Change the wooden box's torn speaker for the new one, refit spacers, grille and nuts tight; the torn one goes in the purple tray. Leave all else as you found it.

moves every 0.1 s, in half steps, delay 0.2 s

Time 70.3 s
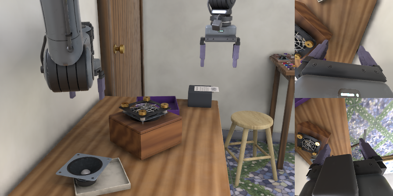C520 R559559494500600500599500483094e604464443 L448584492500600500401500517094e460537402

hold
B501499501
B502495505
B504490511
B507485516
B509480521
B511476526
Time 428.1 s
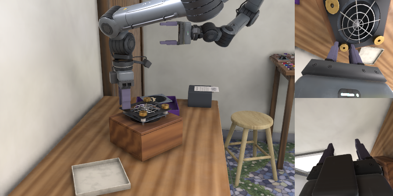C520 R514542583400500493500600500070e629528646 L480592491500600500545500411035e535506448

L500500502500490500500
L500500502500530500500e494488498
L500500502500566500500
L500500500500590500500
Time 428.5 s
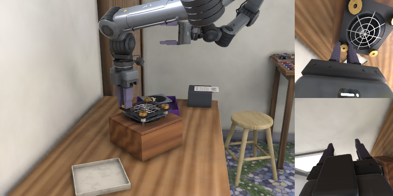C520 R514542583400500493500600500070e629528646 L480592491500600500564500424023e535505448

L500500500500602500500
L500502500500606500500
L500502500500608500500
L500502500500608500500
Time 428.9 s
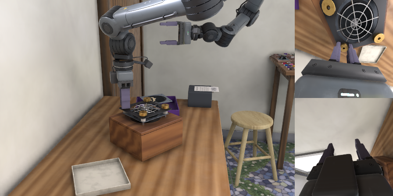C520 R514542583400500493500600500070e629528646 L480593491500600500500500400023e534502447

L500502500500608500500
L500502500500608500500
L500502500500608500500e488476501
L500502500500608500500
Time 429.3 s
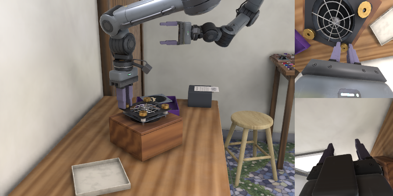C520 R514542583400500493500600500070e629528646 L480593491500600500426500433023e532499447

L500502500500608500500
L500502500500608500500
L500502500500608500500
L500502500500608500500
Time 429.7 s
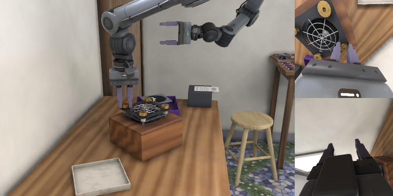C520 R514542583400500493500600500070e629528646 L480593491500600500401500510023e530494447

L498502500500608500500
L498502500500608500500
L498502500500608500500
L498502500500608502500e489474507
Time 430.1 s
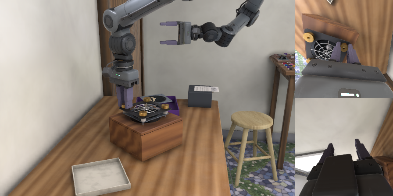C520 R514542583400500493500600500070e629528646 L480593491500600500441500580023e528490448

L498502500500608502500
L498502500500608500500
L498502500500608500500
L498502500500608500500
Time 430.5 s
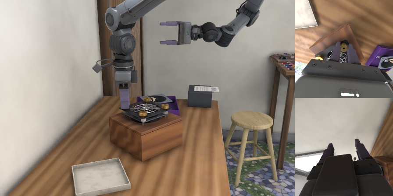C520 R514542583400500493500600500070e629528646 L480593491500600500519500598023e527485450

L498502500502608500500
L498502500502608500500
L498502500500608502500
L500502500500608502500
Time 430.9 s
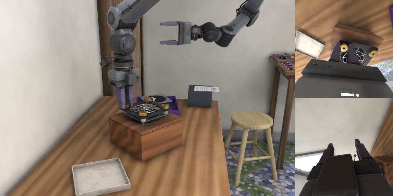C520 R514542584400500493500600500070e629528646 L480593491500600500586500552023e525480452

L500502500500608500500
L500502500500608500500e495484514
L500502500500606500512
L500502500500594500500
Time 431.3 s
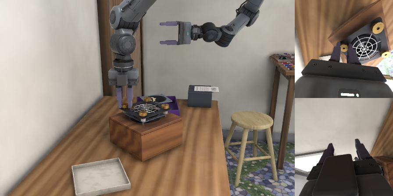C520 R514542583400500493500600500070e628528646 L480593491500600500596500471023e524475454

L500502500500578500500
L500500500500546500500
hold
hold
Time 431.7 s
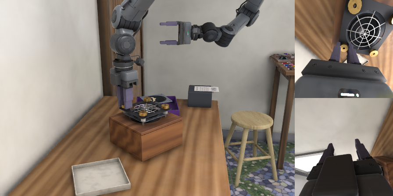C520 R514542583400500493500600500070e629528646 L480593491500600500558500419035e523472457

hold
hold
hold
L500502500500488500500
L500502500500472500500
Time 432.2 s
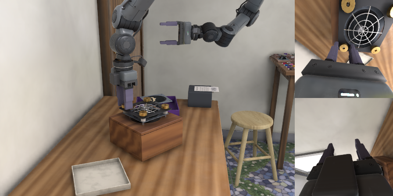C520 R514542583400500493500600500070e629528646 L480593491500600500556500417035e523471457

L500500500500440500500
L500500500500408500500
L500500500500394500500
L498500500500392500500
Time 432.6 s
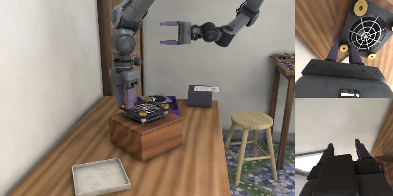C520 R514542583400500493500600500070e629528646 L480593491500600500587500450035e524475455

L500500500500392500500
L502500500500392500500
L500500500500392500500
L498502500500392500500
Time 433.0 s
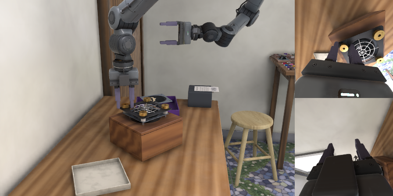C520 R514542583400500493500600500070e629528646 L480593491500600500595500531035e525480451

L500502500498392500500
L500500500498392500500
L500500500500392500500
L500500500500392500500
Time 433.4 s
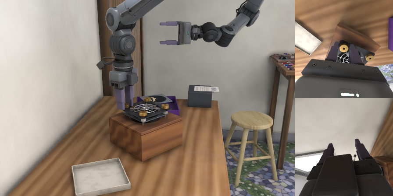C520 R514542584400500493500600500070e629528646 L480593491500600500541500591035e527486449

L500500500500394500500
L500500502500392500500
L500500500500392500500e504516498
L500502500500392500500
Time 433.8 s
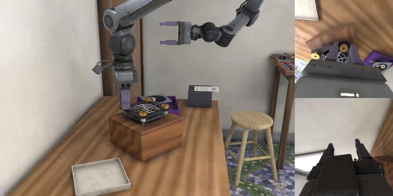C520 R514542583400500493500600500070e629528646 L480593491500600500460500592035e529491448

L500500500500392500500
L502500500500392500500
L500500500498394500500
L500500500500394500500
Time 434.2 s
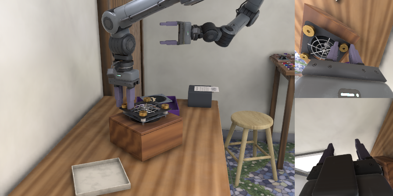C520 R514542583400500493500600500070e629528646 L480593491500600500405500532035e531495447

L500500502500392500500
L500502500500392500500
L500500502500392500500e506512502
L500500500500398500465
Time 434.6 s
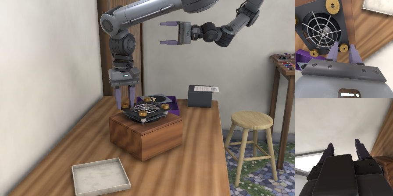C520 R514542583400500493500600500070e629528646 L480593491500600500413500451035e533500447

L498500500500426500500
L502502500500460500500
L500500500500482500500
hold
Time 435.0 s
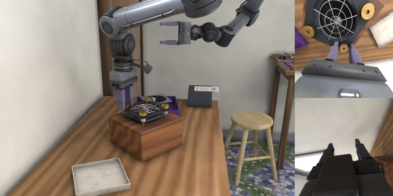C520 R514542583400500493500600500070e629528646 L480593491500600500452500412035e534502448

hold
L500500500500504500500
L500500500500512500500
L500500500500528500500
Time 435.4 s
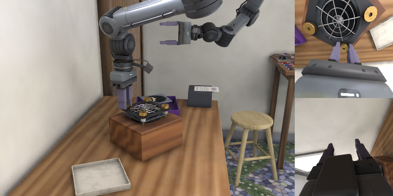C520 R514542583400500493500600500070e629528646 L480593491500600500454500411025e534502448

L500500500500560500500
L500500500500592500500
L500500500500606500500
L500500500500608500500
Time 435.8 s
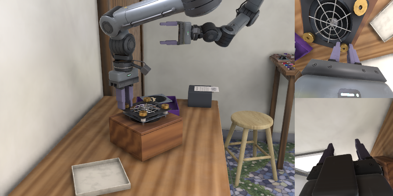C520 R514542583400500493500600500070e629528646 L480593491500600500420500440025e533500447

L500500500500608500500
L500500500500608500500e488476501
L500500500500608500500
L500500500500608500500
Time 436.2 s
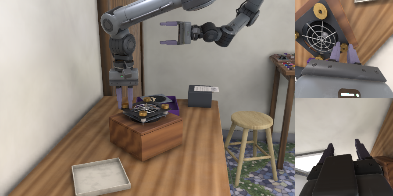C520 R514542583400500493500600500070e629528646 L480593491500600500402500519025e531496447

L498500500500608500500
L498500500500608500500
L498500500500608500500
L498500500500608500500
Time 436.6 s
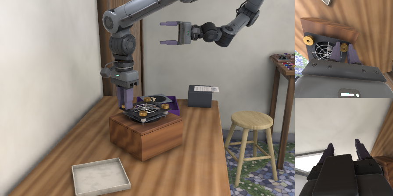C520 R514542583400500493500600500070e629528646 L480593491500600500448500585025e529492448

L498500500500610502500
L498500500500610502500
L502500500500608500500e489472509
L500500500500608500500
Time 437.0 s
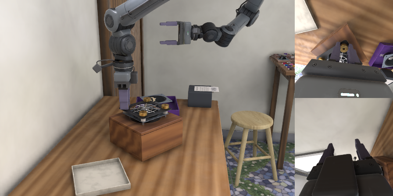C520 R514542584400500493500600500070e628528646 L480593491500600500528500596023e527487449

L500500500500610500500
L500500500500610500500
L500500500500610500500
L500500498500612500500
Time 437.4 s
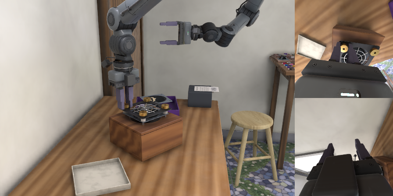C520 R514542584400500493500600500070e629528646 L480593491500600500589500545023e526482451

L500500498500612500500
L500498500500612500500
L500498502500612500500
L500498502500604500510
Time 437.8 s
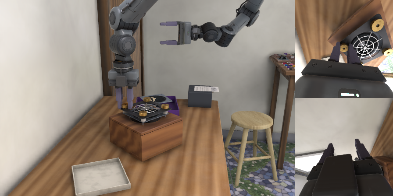C520 R514542583400500493500600500070e629528646 L480593491500600500593500464024e524476454

L500498500500574500500
L500498500500544500500
L500500500500520500500
L498500500500506500500
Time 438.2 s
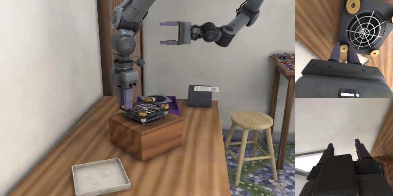C520 R514542583400500493500600500070e629528646 L480593491500600500559500419029e523473457

L500500500
hold
hold
hold
L500486500
